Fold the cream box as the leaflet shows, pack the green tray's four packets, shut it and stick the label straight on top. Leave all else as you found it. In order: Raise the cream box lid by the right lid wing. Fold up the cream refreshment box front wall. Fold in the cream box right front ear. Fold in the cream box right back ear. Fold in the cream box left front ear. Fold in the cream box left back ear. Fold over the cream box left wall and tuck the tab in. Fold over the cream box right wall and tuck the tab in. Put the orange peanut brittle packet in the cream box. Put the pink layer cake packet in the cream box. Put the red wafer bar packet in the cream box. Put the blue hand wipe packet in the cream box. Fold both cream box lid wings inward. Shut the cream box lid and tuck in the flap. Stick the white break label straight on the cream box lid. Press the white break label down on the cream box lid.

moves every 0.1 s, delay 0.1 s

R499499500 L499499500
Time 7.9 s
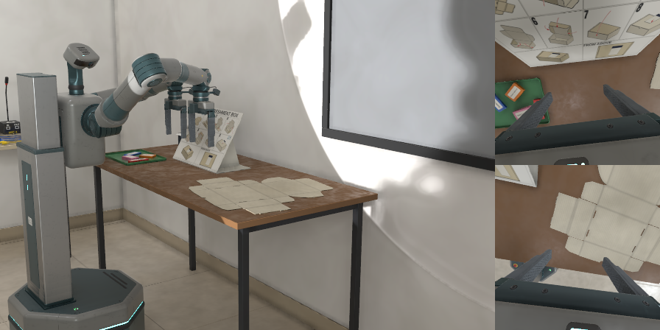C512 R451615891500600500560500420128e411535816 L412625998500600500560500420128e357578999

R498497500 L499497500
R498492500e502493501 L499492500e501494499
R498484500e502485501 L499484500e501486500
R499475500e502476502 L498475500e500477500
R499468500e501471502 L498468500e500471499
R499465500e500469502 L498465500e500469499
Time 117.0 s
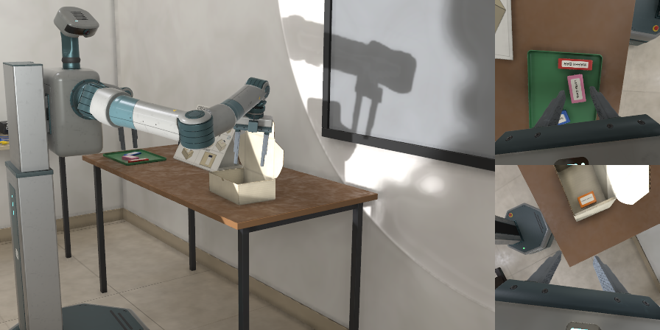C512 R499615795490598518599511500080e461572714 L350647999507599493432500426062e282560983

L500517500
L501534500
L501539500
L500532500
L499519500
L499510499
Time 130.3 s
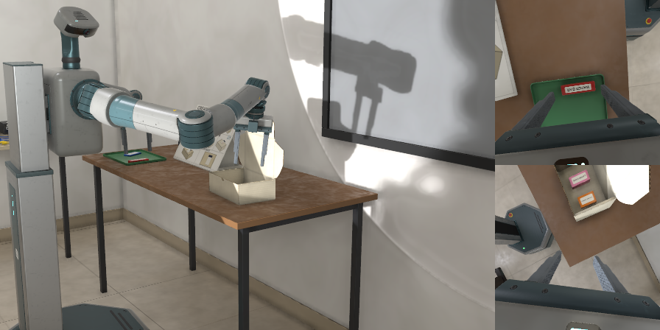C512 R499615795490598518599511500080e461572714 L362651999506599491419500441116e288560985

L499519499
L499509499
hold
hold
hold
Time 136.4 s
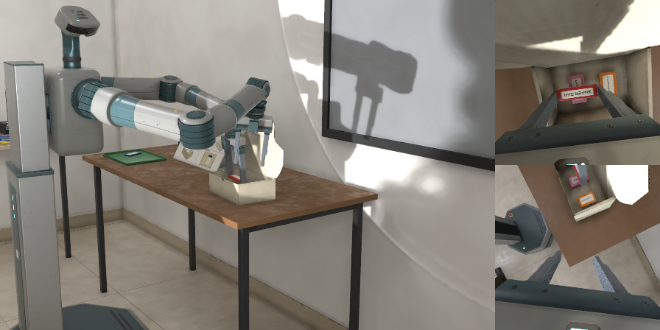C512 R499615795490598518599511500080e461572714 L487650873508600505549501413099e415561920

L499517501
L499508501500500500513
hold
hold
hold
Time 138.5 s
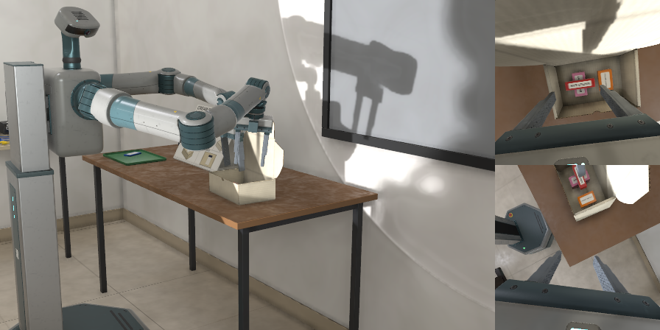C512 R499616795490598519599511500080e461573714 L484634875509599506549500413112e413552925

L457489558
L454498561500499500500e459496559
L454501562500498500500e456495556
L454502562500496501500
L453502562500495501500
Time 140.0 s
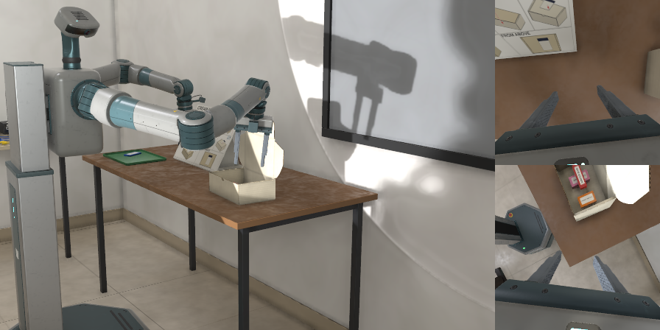C512 R499616795490598519599511500080e461573714 L432630947509599506562500421098e352548981

L454503562500495501500e442506514
L454502562500494500494e442505511
L455502562501494500500e445505508
L455502562501494500494e449505505
L455502561501495500500
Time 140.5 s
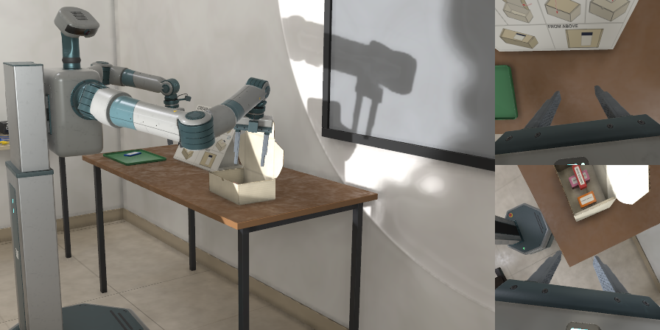C512 R499615795490598519599511500080e461573714 L414631972508599506567499426086e327550987

L455502562500495500494
L454502561500495500500
L454502562500494501494
L454502562501494501500e464504497
L455501562501495500494
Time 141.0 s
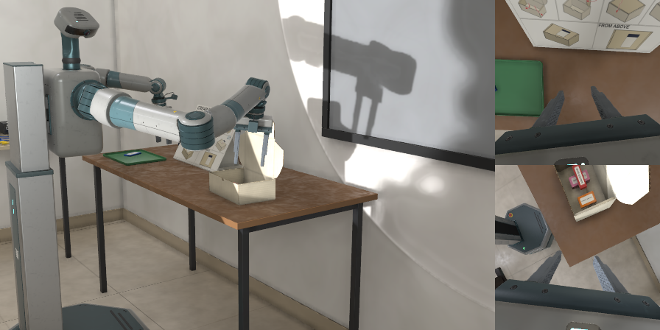C512 R499615795490598519599511500080e461573714 L396632997507599507572499431068e307553988

L455501561501495500500
L454502561501495500496
L454502561501494500500
L455502562501494500500
L455502562501494500500e492501498
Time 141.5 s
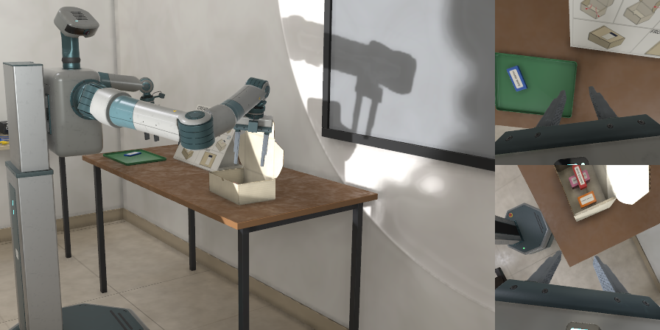C512 R499615795490598518599511500080e461573714 L378633999507599507577499436058e295555986

L455502561501495501500
L455501561501495501500
L455501561501495500500
L455503561501494500500
L456508559501494500500
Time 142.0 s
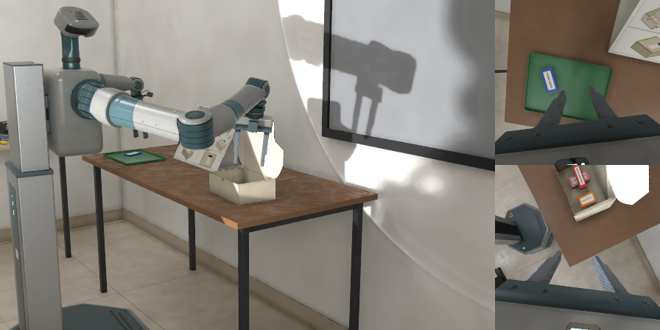C512 R499615795490598518599511500080e461572714 L361635999506600507582499442058e293556986

L464524548501494501500
L475538534501495501500
L486535519e521514502
L493522508502498500500e511507502
hold
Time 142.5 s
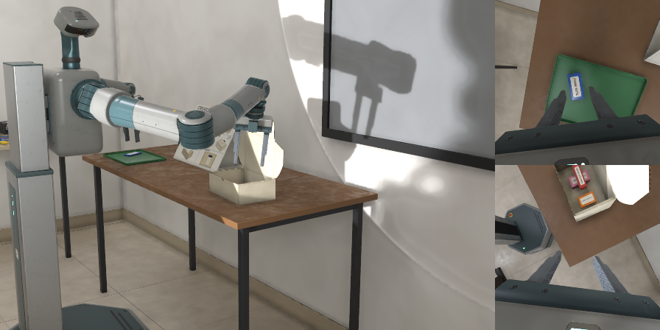C512 R499615795490598518599511500080e461573714 L347644999505600508586499448058e302561987

hold
hold
hold
hold
hold
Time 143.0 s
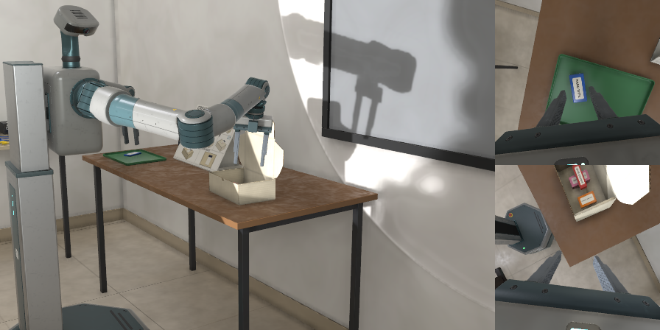C512 R499615795490598518599511500080e461572714 L347647999505599509586500449058e302561987

L501498498
L501498497500500500500
hold
hold
L500499499
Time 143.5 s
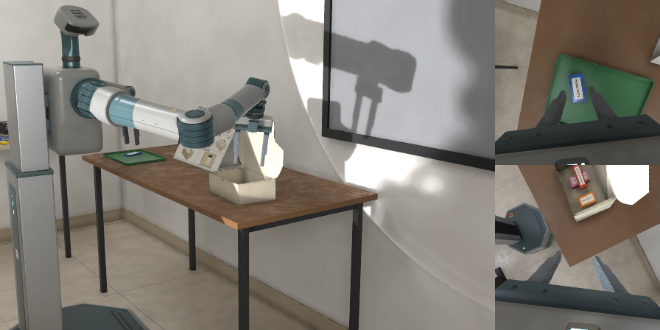C512 R499615795490598518599511500080e461572714 L347647999505599509586500449058e302561987

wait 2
L499517498500500500503
L499533498
L498539498
L499532499
L499519499
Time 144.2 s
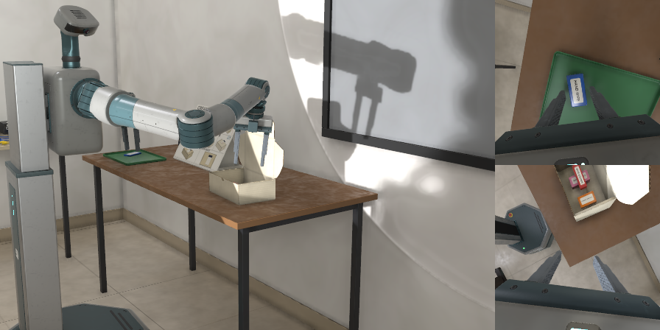C512 R499615795490598518599511500080e461572714 L347656999505600509586500449061e304565987

hold
L499503498
hold
hold
L499499499500500500467
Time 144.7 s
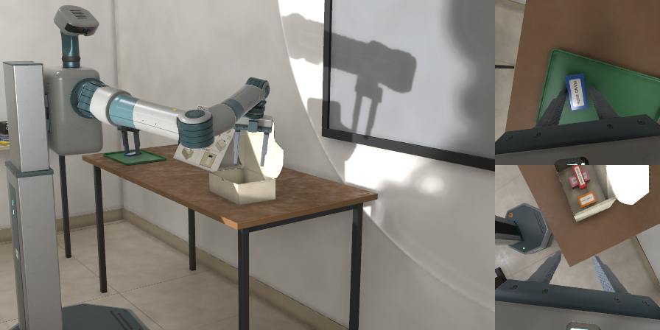C512 R499615795490598518599511500080e461572714 L347660999505599509586500449061e305567987

hold
L499498499
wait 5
L499498499
hold
hold
L499475499
L500451498
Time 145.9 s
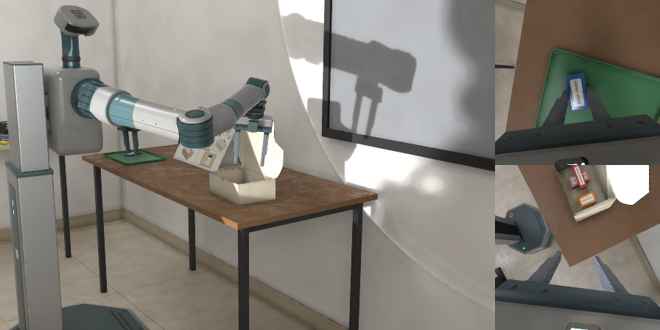C512 R499615795490598518599511500080e461572714 L347660999505599509586500449044e305567987

L501432497
Re501502502 L504428491e484471499
L513439478500502500500
L524453464500503500500
L533472450500505500500
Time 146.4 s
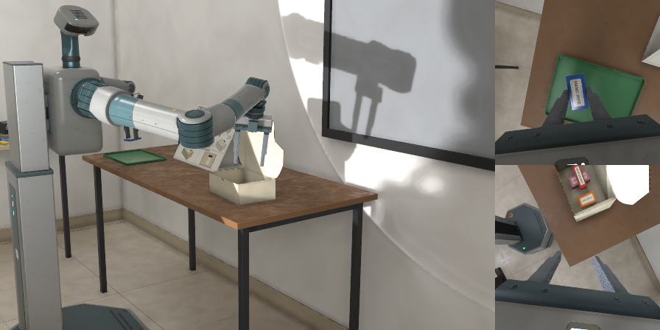C512 R499615795490598518599511500080e461572714 L348638999506599509586500449044e298558987

L539484443500506500500
L541493439499506500500
L543496437499506500500
L543498436499506500500e506497501
L543498436499506500500e510496502
